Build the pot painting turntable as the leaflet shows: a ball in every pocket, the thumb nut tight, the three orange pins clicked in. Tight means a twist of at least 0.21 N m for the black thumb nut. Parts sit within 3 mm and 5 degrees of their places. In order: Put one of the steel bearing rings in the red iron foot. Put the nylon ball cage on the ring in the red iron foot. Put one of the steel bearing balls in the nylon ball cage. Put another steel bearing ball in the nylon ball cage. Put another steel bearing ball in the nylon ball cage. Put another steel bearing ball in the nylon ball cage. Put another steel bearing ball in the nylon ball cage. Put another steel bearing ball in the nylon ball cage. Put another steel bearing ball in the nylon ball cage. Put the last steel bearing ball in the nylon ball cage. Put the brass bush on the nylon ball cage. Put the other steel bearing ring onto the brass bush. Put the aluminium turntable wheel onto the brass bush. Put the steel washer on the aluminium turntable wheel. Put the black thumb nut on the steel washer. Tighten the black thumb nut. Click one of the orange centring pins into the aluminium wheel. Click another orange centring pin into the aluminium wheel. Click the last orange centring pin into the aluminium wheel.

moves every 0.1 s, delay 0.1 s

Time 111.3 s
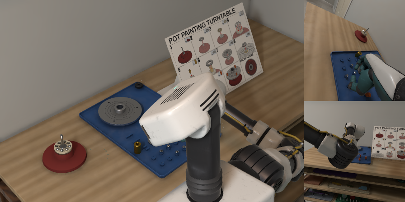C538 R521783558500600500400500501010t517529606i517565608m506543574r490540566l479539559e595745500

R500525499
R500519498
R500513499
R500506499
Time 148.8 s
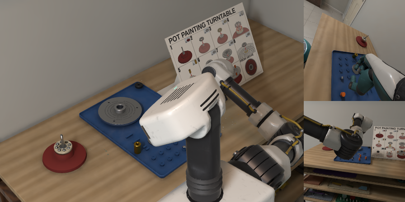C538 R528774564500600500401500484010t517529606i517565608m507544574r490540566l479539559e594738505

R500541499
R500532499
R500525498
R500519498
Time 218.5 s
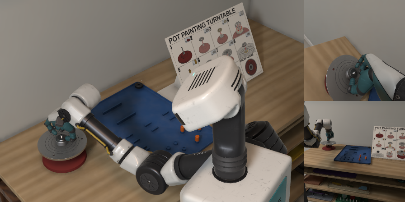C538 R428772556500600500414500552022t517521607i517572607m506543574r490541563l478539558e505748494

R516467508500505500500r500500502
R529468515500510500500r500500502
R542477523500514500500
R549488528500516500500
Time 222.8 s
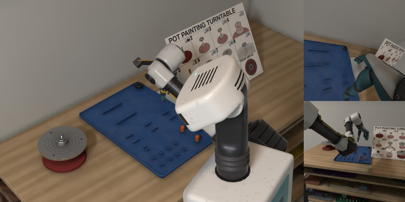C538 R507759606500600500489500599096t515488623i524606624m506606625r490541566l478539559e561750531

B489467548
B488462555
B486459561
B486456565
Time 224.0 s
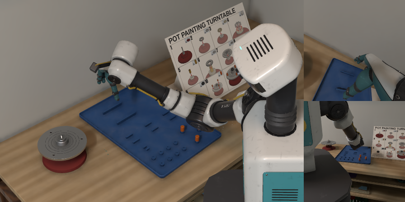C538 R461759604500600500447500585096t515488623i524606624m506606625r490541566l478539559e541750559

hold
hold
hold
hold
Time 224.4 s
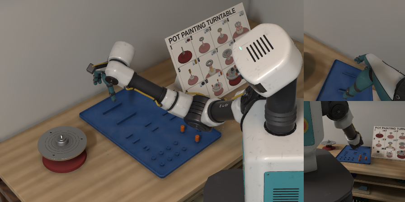C538 R460759603500600500446500584096t515488623i524606624m506606625r490541566l478539559e541750560

hold
hold
hold
R507500509500504500500t500503501i500495501m500497500
R514502521500508500500t500511501i500485501m500488500
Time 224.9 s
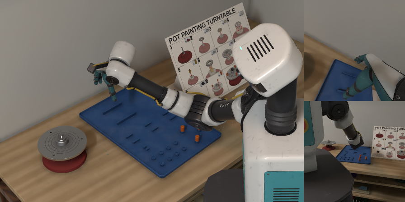C538 R461759604500600500446500584096t515488623i524606624m506606625r490541566l478539559e542749560

R523505535500513500500t500511501i500485501
R528507542500516500500t500513500i500488500m500489500
R530508547500519500500t500511500i500488500m500488500
R531508548501519500500t500513500i500488500m500488500
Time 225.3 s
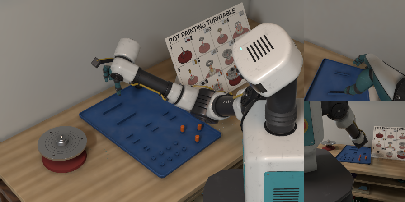C538 R469762618500600499462500593074t515502624i524589625m506593625r490541566l478539559e549745568

R531508549501519500500t500513500i500490500m500488500
R532508548501519500500t500505500i500495500m500495500
R531507548500519500500t500503500i500497500m500495500
R530507545500518500500t500503500i500499500m500496500
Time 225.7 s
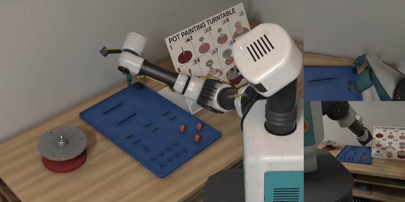C538 R482767640500600499491501600051t515513624i524577625m506581626r490541566l478539559e551740572

R524505536501514500500i500498500m500497500
R518504526501511500500t501514498i499493499m500493498r500500498l501501498
R510501512t500503500i500498500m500497500r500499500l501500500
R504499503t500499500i500502500m500501500
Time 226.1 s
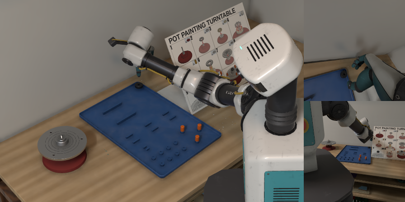C538 R489769651500600499506501600038t515521624i523573625m506575625r490541565l479539558e548737573

Rm500503501r500500501
hold
hold
R501498499t500499500
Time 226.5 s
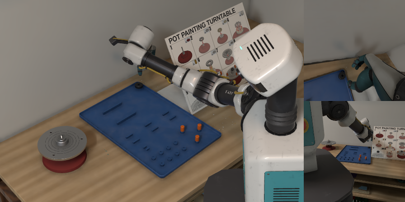C538 R490769652500600500506500600045t515517624i524577625m506577625r490540566l479539559e548737573

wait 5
R500508498
R498519498
R496530498
R496531499
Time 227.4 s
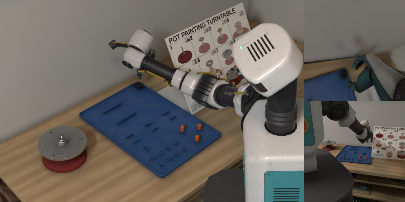C538 R489776652500600500506500600045t515517624i524577625m506577625r490540566l479539559e546739571

R497528498
R499521498501501500500
R500513497
R501508495
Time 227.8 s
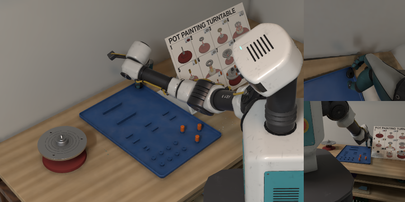C538 R487786651500600500507500600045t515517624i524577625m506577625r490540566l479539559e543741568

R501503492
R501500489
R500498487
R500497486
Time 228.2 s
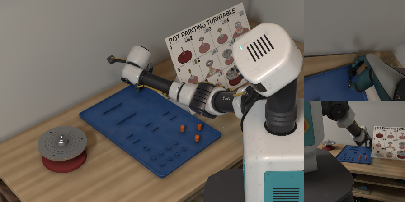C538 R487787647500600500507500600045t515517624i524577625m506577625r490540566l479539559e546744567

R500497485
R501498485
R501498485
R500498487
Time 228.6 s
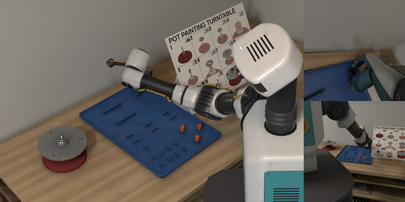C538 R487787642500600501507499600045t515517624i524577625m506577625r490540566l479539559e550746567

R501497495
R501497503
R501497505
hold
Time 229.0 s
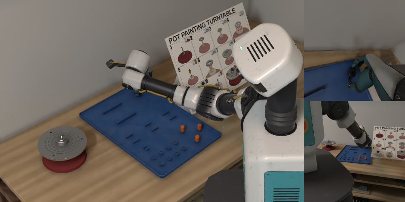C538 R487787643500600500507500600045t515517624i524577625m506577625r490540566l479539559e550746567

hold
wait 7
R501502500
R502506501
R501505501
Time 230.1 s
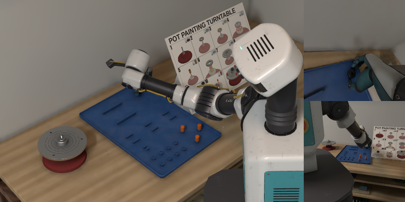C538 R487788643500600500507500600045t515517624i524577625m506577625r490540566l479539559e549746567

R501501500
hold
hold
R501497499
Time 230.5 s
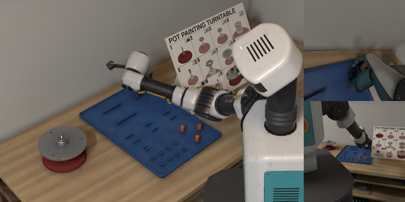C538 R487789643500600500507500600045t515517624i524577625m506577625r490540566l479539559e549746567

hold
hold
R501497499
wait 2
R501497499t500505500i500495500m500495500
hold
Rt500505500i500495500m500495500
Rt500504500i500495500m500495500
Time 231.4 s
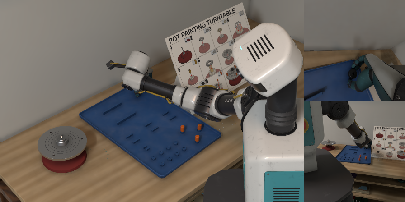C538 R487789643500600500507500600037t515521624i524573625m506573625r490540566l479539559e549746567

Rt500504500i500495500m500495500
Ri500495500m500495500
Rt500504500i500495500m500495500
Rt500504500i500495500m500495500
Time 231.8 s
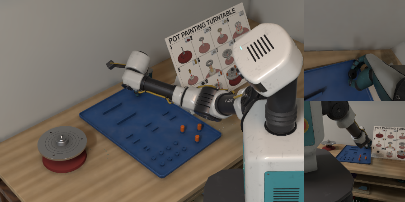C538 R487789644500600500507500600027t515524625i524566626m506566626r490540566l479539559e549746567

Rt500501500i500499500m500499500
Rt500506498i500498499m500497498
Rt501512497i499496498m500495497r500500497l500501498
Rt501515496i499494498m500493497l501500497
Rr500500497
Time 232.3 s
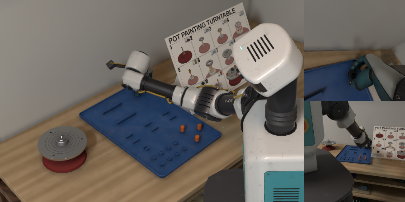C538 R487789644500600500507500600025t515526624i524565625m506565625r490540564l479539558e549746567

Ri499493499r500500497l501500498
Rr500500497l500500498
Ri499493498l500500498
Rr500500497l500500498
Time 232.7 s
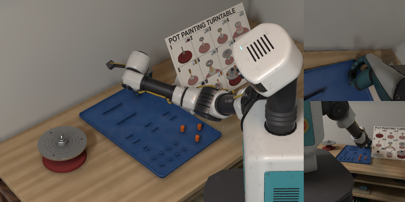C538 R487789643500600500507500600024t515526624i524565626m506565625r490540561l479539555e549746567

R501496499
R500486498r500501497l500501498
R498474496500499500500
R494466493500495500500
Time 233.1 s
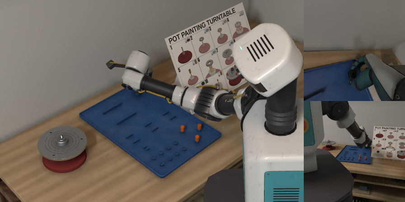C538 R487787643500600500507500600024t515526624i524565625m506565625r490541558l479540553e549745568

R491465490500490500500r500501499l500501499
R488469488500484500500
R486473486500481500500
R486476485500479500500r499501499l500501499
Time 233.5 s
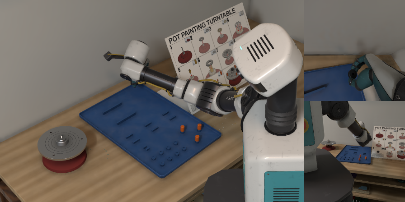C538 R482775640500600500491500600024t515526624i524565625m506565625r490542557l478541552e552742571

R485477484500479500500
R485478483500479500500
R485481482499479501500
R485483481499479501500
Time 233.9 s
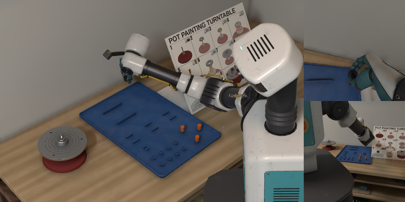C538 R476767634500600501464500593024t515526624i524565625m506565625r490542556l478542551e555740573

R486486480500479500500
R485489478500479500500
R485492477500479500500
R485494475500479500500
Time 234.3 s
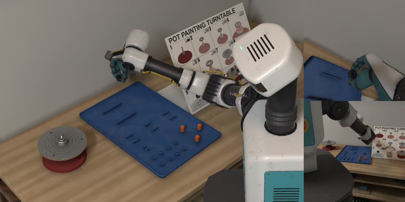C538 R470762626500600500439500579024t515526624i524565625m506565625r490542556l478542551e556739574

R485496473500479501500
R486498473499479501500
R486498473499479500500
R485498473500478500500
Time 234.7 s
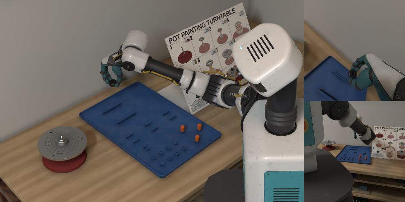C538 R464762616500600500419500559024t515526624i524565625m506565625r490542556l478542551e555739574

R484498472500478500500
R485498473500479500500
R485497473500479500500
R486498473500479501500
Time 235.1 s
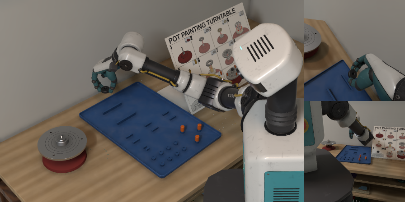C538 R457762605500600501405500530024t515526624i524565625m506565625r490542556l478542551e550741571

R486498473499479501500
R486498473499479500500
R485498473500479500500
R485498473500479500500
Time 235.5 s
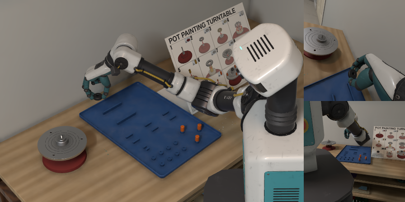C538 R452762596500600500400500505024t515526624i524565625m506565625r490542556l478542551e544743567

R485498473500479500500
R485497472500479500500
R486498472500479500500
R486498473500479500500
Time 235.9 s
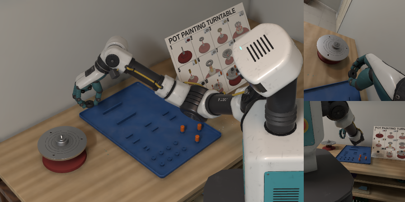C538 R446762585500600500403500476024t515526624i524565625m506565625r490542556l478542551e534743561

R486498473500479500500
R485497473500479500500
R485498473500479500500
R486498473500479500500
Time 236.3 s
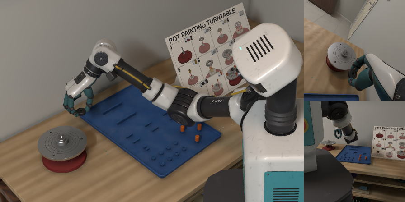C538 R440762575500600500414500450024t515526624i524565625m506565625r490542556l478542551e524741555

R486498473500480500500
R486497473500480501500
R485497473500479500500
R486498474500479500500
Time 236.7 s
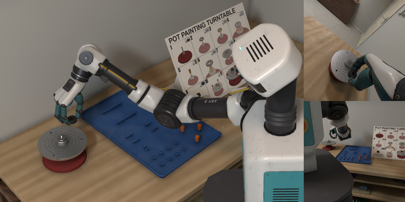C538 R434762565500600500431500428024t515526624i524565625m506565625r490542556l478542551e513735547

R487498475500481500500
R490498479500484500500
R493497484500489500500
R497497491500494500500
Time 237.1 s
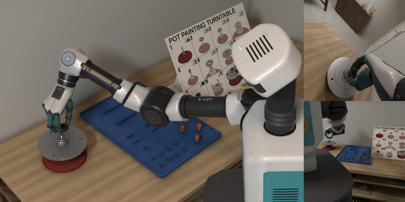C538 R428762556500600500452500412024t515526624i524565625m506565625r490542556l478542551e505726541

R500498496
hold
hold
hold
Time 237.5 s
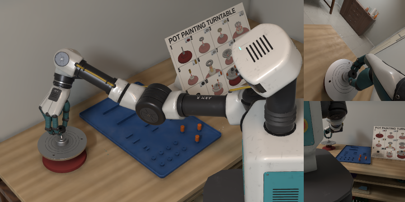C538 R428762555500600500453500412024t515526624i524565625m506565625r490542556l478542551e504725540

hold
R502499498
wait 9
R502500498
R501502498
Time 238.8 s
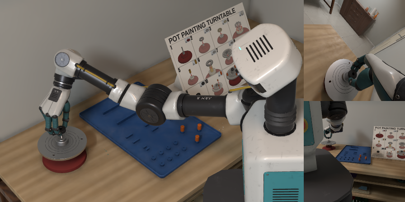C538 R428762555500600500453500412024t515526624i524565625m506565625r490542556l478542551e504726540

R501504498
R500504498
R501505498
R502505499
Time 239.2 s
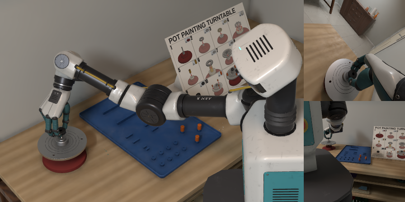C538 R427764555500600500453500412024t515526624i524565625m506565625r490542556l478542551e504726540

R502504499
R502504499
hold
hold
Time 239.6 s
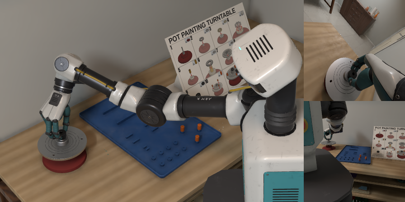C538 R428766555500600500453500412024t515526624i524565625m506565625r490542556l478542551e504727540

R501501498500501500500t502516496i499492498m500493498r500501500
R501501498501505500500t502521494i499490497m500491497
R501501499501517500500t502522494m500490497
R502501499500529500500t502522493i498490497
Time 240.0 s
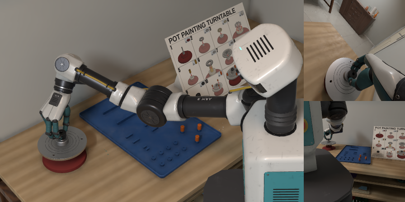C538 R427766555500600500450500414024t515526624i524564625m506565625r490543556l478542551e506731540

R502501498500537501500
R502501498500544500500
R501501498500552500500
R501501498499558500500
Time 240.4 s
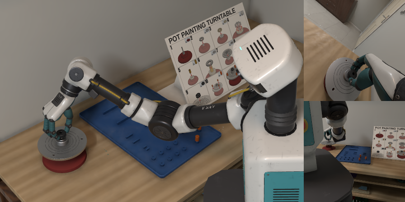C538 R428766555500600501414500450023t514526624i524565625m507565625r490543556l478542551e516747538

R501501498500562500500
R501501498500563500500
R501501498500563500500t504521494m499490496
R502501498500562500500
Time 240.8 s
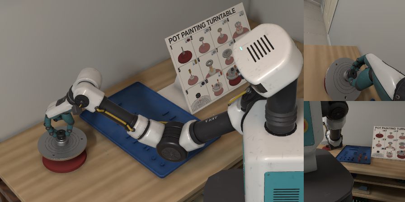C538 R427766555500600500407500538023t514527624i524565625m506565625r490543556l478542551e517755524

R502501498500564499500
R502501498501563499500
R501501498501563499500t503519494
R501501498501557500500
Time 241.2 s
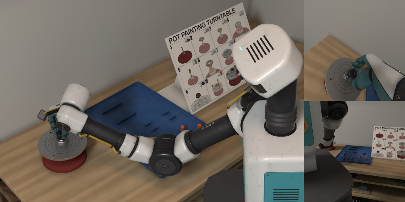C538 R427766555500600500466500594023t515527624i524565625m506565625r490543556l478542551e508748512

R502500498500550500500
R501501498500543500500
R501500498500534499500t503521494i498489497
R502500498500519499500
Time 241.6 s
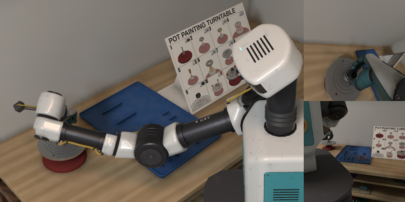C538 R427766555499600500520500598023t515527624i524565625m506565625r490543556l478542551e498732510

hold
hold
hold
R502500498500499500500t501510497i499494498m500495498
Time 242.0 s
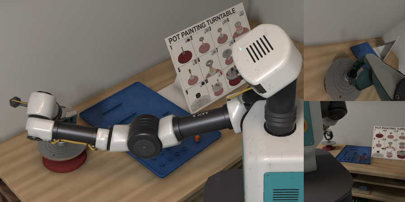C538 R428766555500600500530500595023t516527624i524565625m506565625r490543556l478542551e497730510

R502499498500498500500t499500500i500499500m500499500
R502499498500496500500t500498500i500502500m500502500
R502499498500493500500t500496500i500504500m500504500
R502499498500480500500
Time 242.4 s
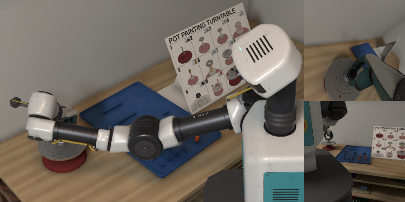C538 R428766555500600500527500596027t516525624i524567625m506567625r490543556l478542551e499732510

R501499498500467500500t500498500
R501498499500456500500
R501498500500448500500
R502498500500441500500t500501500
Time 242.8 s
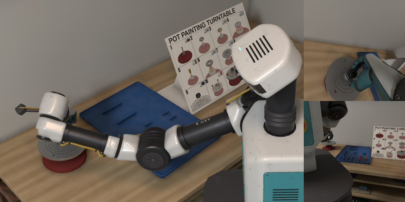C538 R428767555500600500481500598033t516522624i524570625m506570625r490543556l478542551e507747511

R502498499501439500500
R501498499501438500500m500501500r500499502l500499502
R500498499500438500500r500498503l500499503
R501498499499437500500l501499502
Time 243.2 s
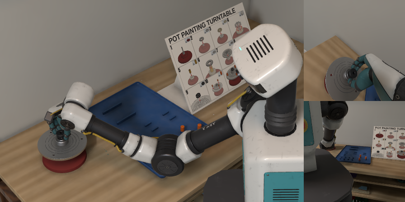C538 R428767555501600501416500554032t516523624i524570625m506570625r490542557l478541552e517755522

R501498499499437500500t499499500r500498503l501498502
R501498499499438500500i500501500r500498503l501498503
R501497500499439500500r500498503
R501497500499443501500r500500502l501499503
